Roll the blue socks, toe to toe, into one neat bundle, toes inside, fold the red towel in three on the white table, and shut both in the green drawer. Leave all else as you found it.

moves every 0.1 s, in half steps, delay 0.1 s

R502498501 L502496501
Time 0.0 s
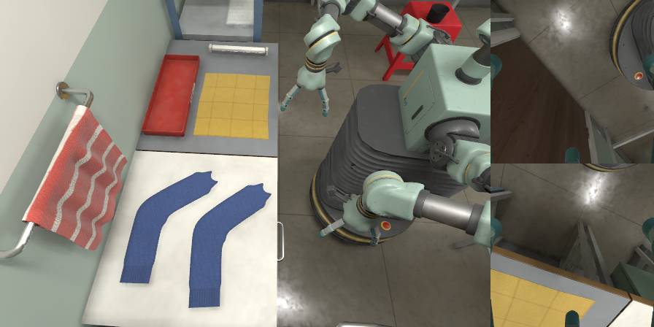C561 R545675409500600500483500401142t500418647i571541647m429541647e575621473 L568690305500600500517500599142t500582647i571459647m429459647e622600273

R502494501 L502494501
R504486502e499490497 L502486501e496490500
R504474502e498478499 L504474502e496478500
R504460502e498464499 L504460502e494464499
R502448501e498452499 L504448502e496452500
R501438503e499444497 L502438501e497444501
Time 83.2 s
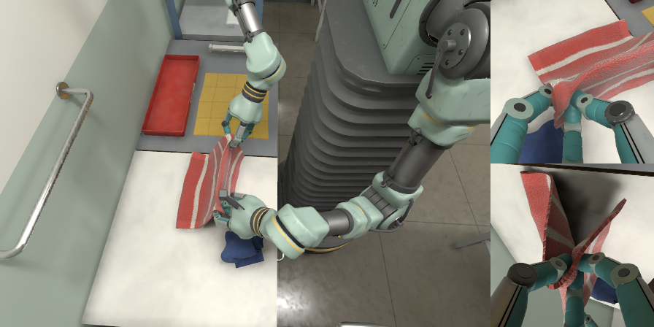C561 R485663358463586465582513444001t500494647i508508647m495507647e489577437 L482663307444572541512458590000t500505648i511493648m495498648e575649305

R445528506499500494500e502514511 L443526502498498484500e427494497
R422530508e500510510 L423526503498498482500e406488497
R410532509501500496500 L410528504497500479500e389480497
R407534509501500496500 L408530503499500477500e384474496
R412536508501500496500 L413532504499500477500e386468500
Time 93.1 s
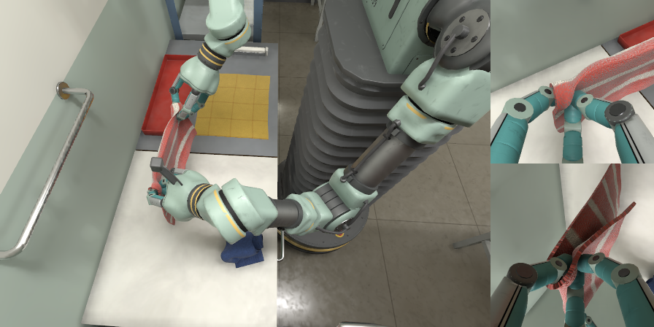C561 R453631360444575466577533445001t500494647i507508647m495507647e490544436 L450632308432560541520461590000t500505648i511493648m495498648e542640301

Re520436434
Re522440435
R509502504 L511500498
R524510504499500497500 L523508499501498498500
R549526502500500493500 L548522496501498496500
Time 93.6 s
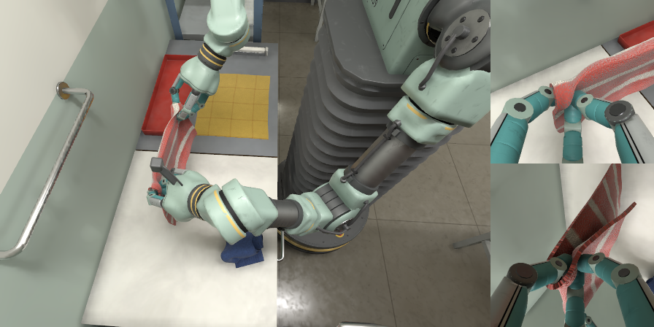C561 R453632360444575466577533445001t500494647i507508647m495507647e493534426 L451632308432560541520461590000t500505648i511493648m495498648e544640301

R572542501499500487500e494528491 L573538496500498493500e561524495
R590556498498500484500e492540487 L592554492498498489500e580528496
R602566496500500483500e490550483 L602564492499500487500e591528501
R599572497500500483500e490560483 L599570492500500486500e593524505
R592578497500500483500e490568483 L593574495500500486500e589522512
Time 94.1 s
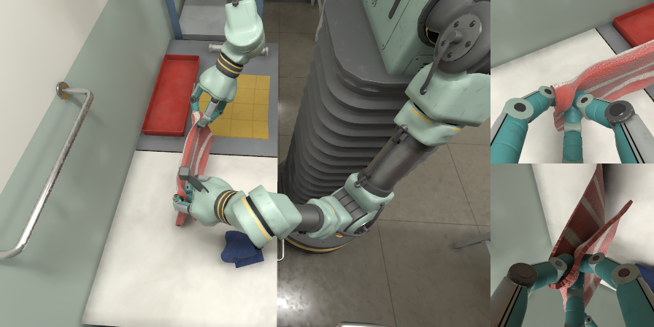C561 R468641359451580466579525444001t500494647i507508647m495507647e491541424 L466641307435564541517460590000t500506648i511493648m495498648e560646301

R580580499500500483500e490576486 L581576494499500487500e579520519
R573582499498500484500e491580489 L573578496499500487500e571518527
R563576499500500486500 L564574495499500487500e559514528
R552568499500500486500 L554568495498498489500e548510525
R529556500e495570514 L531554497498498489500e524506518
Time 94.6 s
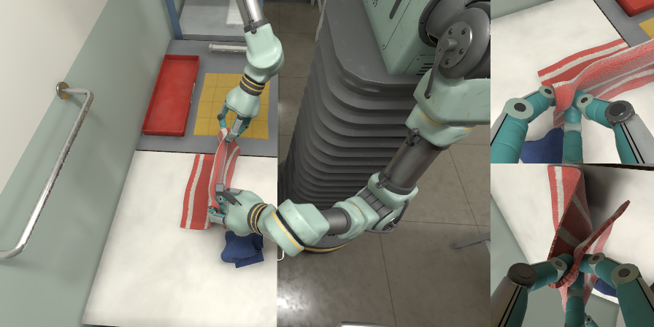C561 R484657358460585465581516444001t500494647i507508647m495507647e490556421 L481657307442570541514458590000t500505648i511493648m495498648e574649306

R503544502500500493500e493570536 L503540499498498489500e494502508
R469534506e492570555 L468530500499500487500e455496499
R441532508498500496500e496564560 L440528503498500484500e424492494
R421534509499500494500e498564559 L420530504499500480500e402486492
R411534510499500494500e503564553 L410532504497500476500e390480491
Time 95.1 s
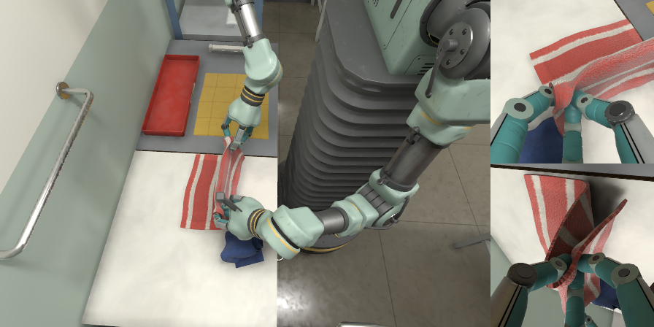C561 R481666358464586465582512444001t500494647i507508647m496507647e489569430 L478666307448575541510458590000t500505648i511494648m495498648e567649306

R411538507499500494500e505568542 L411534503498498474500e386474493
R415540508501500496500e508564527 L416536503498498474500e390470498
R427550508501500496500e510558507 L427544501497498476500e401470503
R438558509501500496500e511552491 L438552502497500479500e412470508
R448564508498500496500 L448560501496500481500
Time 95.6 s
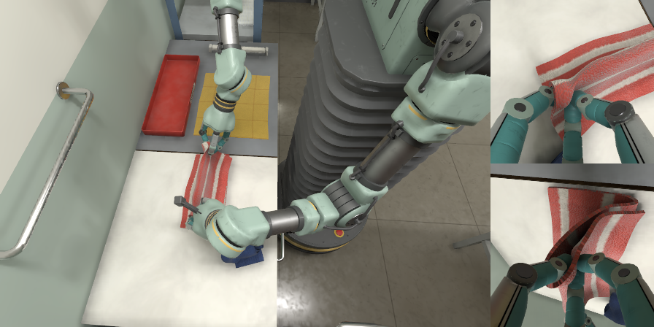C561 R464675359468588465582508444001t500494647i507508647m496507647e490580435 L461675308462583540502457590000t500506648i511494648m495498648e547644306

R457566507498500496500e517564482 L458564501498500482500
R467558506e517560485 L467556499497498486500
R475546505e516550484 L477542499498498489500
R485528504500500500500e510532485 L487524498
Re507518490 L496510499
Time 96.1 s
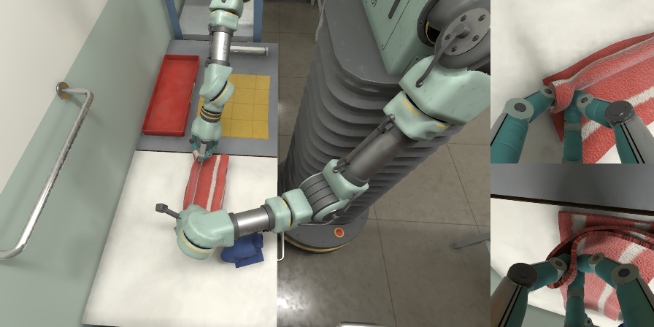C561 R456687360470589464583505444001t500494647i507508647m496507647e493590432 L453686308471587540498458591000t500506648i511494648m495498648e537640307

hold
hold
hold
hold
R501498506t500529478i467477467m533476466 Lt500469477i462522465m538521463
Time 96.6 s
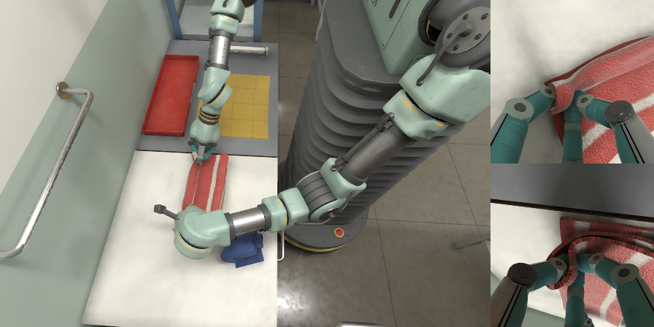C561 R456688360470589464583505444001t500494647i507508647m496507647e493591432 L453688308472587539497458591000t500505648i511494648m495498648e537639307

R503498507t500518487i478484480m521483480 L501494496t500482486i473516478m525514477
R504496508t500498496i497495494m501495494 Lt500502496i493504493m503501493
R505494511t500487499i509502499m488503499 L503492492t500513499i506497498m489493498
R505492518t500487500i511503500m486503500 L503492485t500514499i507494499m487490499
R505490525t500488501i512505502m486504501 L501490477t500513500i507493500m486489501
R507488536t500495501i505502501m493502501 L501488467t500505501i504496501m493495502
